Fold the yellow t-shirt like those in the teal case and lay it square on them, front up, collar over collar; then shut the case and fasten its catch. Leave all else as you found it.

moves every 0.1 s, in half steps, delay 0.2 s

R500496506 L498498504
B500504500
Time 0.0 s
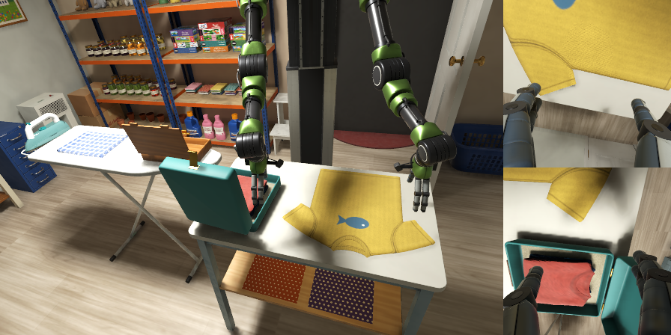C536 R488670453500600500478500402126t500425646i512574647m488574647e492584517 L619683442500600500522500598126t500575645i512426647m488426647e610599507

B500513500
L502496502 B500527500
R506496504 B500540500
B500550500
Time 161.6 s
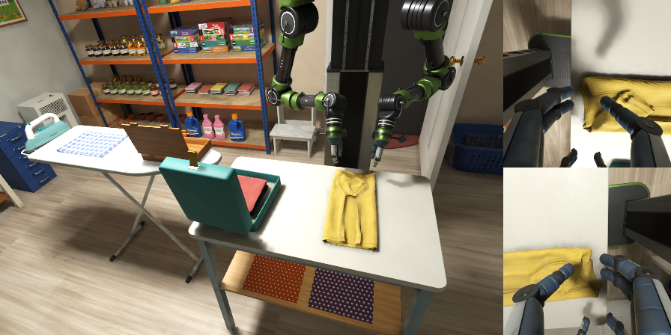C536 R570689515512599496536500593037t500472646i512526646m488526647e519646602 L608690504488599504464500407037t500528645i512473647m488473647e691633567

R512544499 L494544504
R514552499500498500500 L494550504500498500500
R514550499 L496550504
R512546499 L496546506
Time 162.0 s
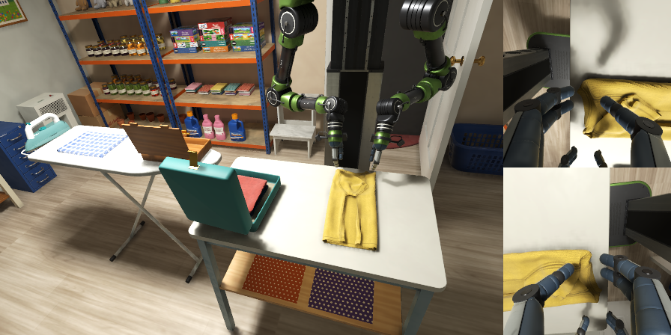C536 R572695515512599496536500593037t500472646i512526646m488526647e518646600 L607696504488599504464500407037t500528645i512473647m488473647e692633565

R510538499 L496536504
R508530501 L496528504
R504518502 L498518502
hold
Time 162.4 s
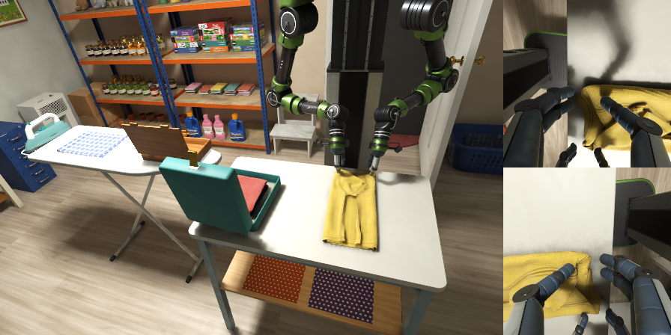C536 R574703515512599496535500594037t500472646i512526646m488526647e518646599 L607703505489599504465500406037t500528645i512473647m488473647e692634563

R500502500
hold
hold
hold
R500502500
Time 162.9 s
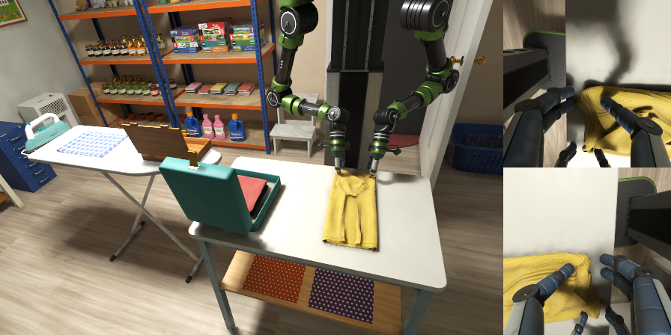C536 R575704515512599496535500594037t500472646i512526646m488526647e518646599 L607705505488599504465500406037t500528645i512473647m488473647e692634563

L498502500
R500504500 L498504500
L498506500
R500502500 L500506500
R500502500 L500506500
R500504500 L500506500
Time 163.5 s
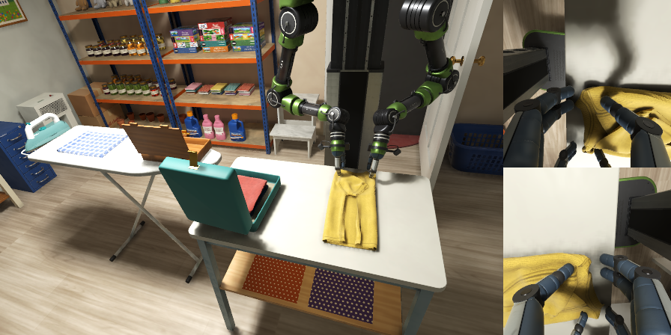C536 R575705515512599496535500594037t500472646i512526646m488526647e518647599 L606705505488599504465500406037t500528645i512473647m488473647e692634562

Lt500500501
hold
R500502500
hold
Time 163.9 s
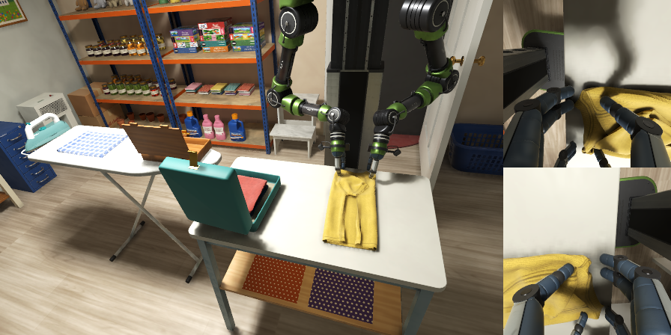C536 R575706515512599496535500594037t500472646i512526646m488526647e518647599 L606706505488599504465499406036t500527645i512473647m488473647e692634562

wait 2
Rt500501500m500499500 Lt500500501i500502500m500502500
Rt500505500i500496500m500495500 Lt500495500i500506500m500506500
R498500496 L498506498
R498500494t500505500i500496500m500495500 L498506496t500495500i500506500m500506500
R497502492t500505500i500496500m500495500 L498504496t500495500i500506500m500506500
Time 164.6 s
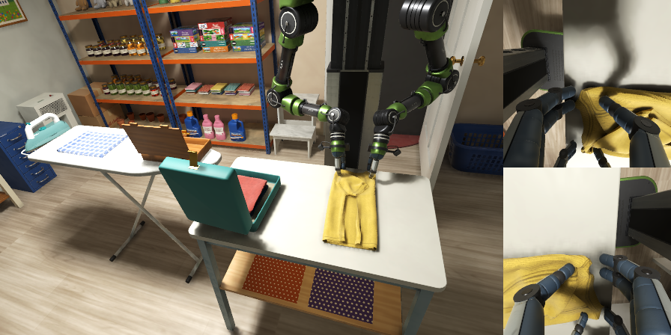C536 R575706514512599496535500594031t500475646i512524646m488523647e519647599 L606706505488599503465499406029t500524646i512478647m488478647e692634562

R498502494t500505500i500496500m500495500 L498504496t500495500i500506500m500506500
R498500494t500505500i500496500m500495500 L498506496t500495500i500506500m500506500
R498500494t500505500i500496500m500495500 L498506494t500495500i500506499m500506499
R497502492t500505500i500496501m500495500 L500506494t500496500i500506499m500506499
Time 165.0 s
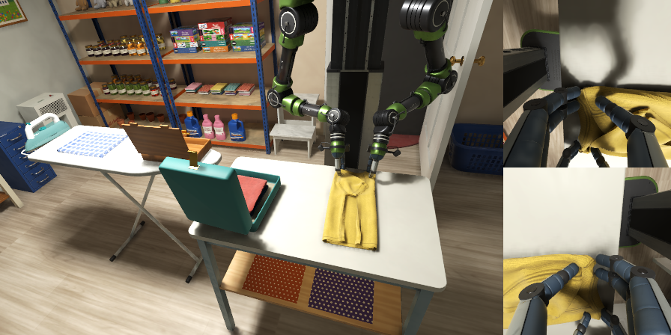C536 R574706513512599496535500594021t500481645i512520646m488518647e519647599 L606706504488599504465499406018t500519645i512484647m488484647e690635563

R497504492t500505500i500496501m500494500 L500506494t500496501i500506500m500506500
R497504492t500505500i500495500m500494500 L500504496t500496500i500505500m500505500
R498504494t500505500i500494500m500494500 L498506496t500496500i500505500m500505500
R498504494t500505500i500494500m500494500 L498506494t500495500i500506499m500506500
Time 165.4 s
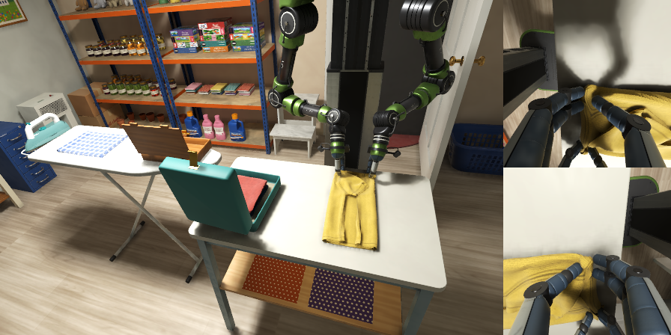C536 R574706512512599496535500594011t500486646i512516647m488512647e521647598 L605706502488599504465499406007t500514645i512489647m488490647e688636564

R498504494t500505500i500494500m500494500 L498506494i500507499m500505500
R497506492t500505500i500494500m500493499 L499506492t500496500m500506500
Rt500506500i500493500m500492499 Lt500495500i500507499m500506499
R498504496t500501499i500493499m500492498 L500506496t500497499i500505498m500504498
